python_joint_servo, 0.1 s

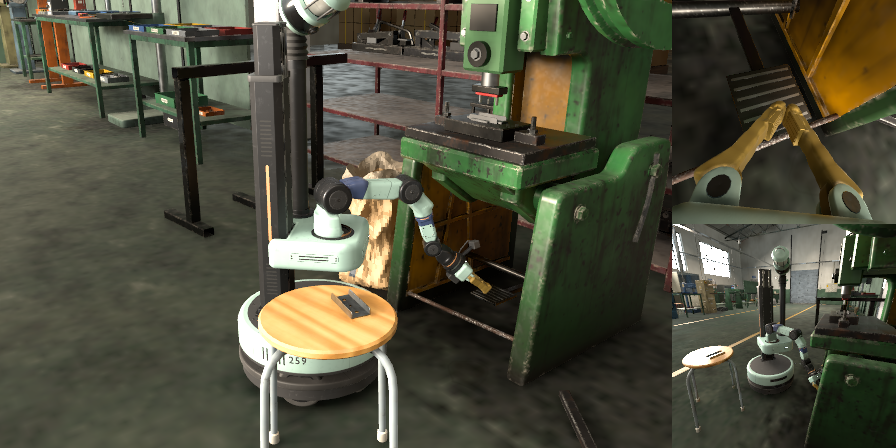R joints -30 84 78 23 -33 -9, 497 195 208, 74 18 -64, 24 -97 0, 0. Torso joints 182. Camera 305 -1566 1046, -14 93 -35, 99 15 0
arm.servo_j([-0.519, 1.465, 1.361, 0.403, -0.573, -0.162])
arm.gripper.move(0.000)
torso.move(0.182)

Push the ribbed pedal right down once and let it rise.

arm.servo_j([-0.504, 1.399, 1.501, 0.340, -0.640, -0.107])
arm.gripper.move(0.040)
